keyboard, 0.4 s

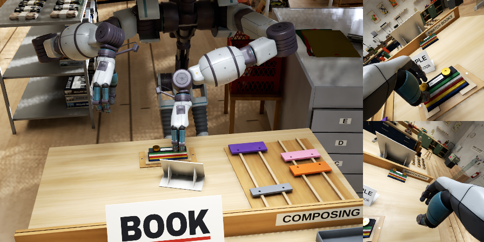R -282 747 1419, 0 100 -1, -28 -1 -96, 42, tips 21 27 154, 34 89 155, 9 89 155. L -26 948 1452, 0 100 -5, -2 5 100, 32, tips 23 -32 153, 34 -84 154, 9 -85 154. Base. Camera 1022, -1 50 86, 100 2 0

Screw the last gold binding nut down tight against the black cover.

L> r4 z8 thumb 0 2 0 index 0 -2 0 middle 0 -1 0
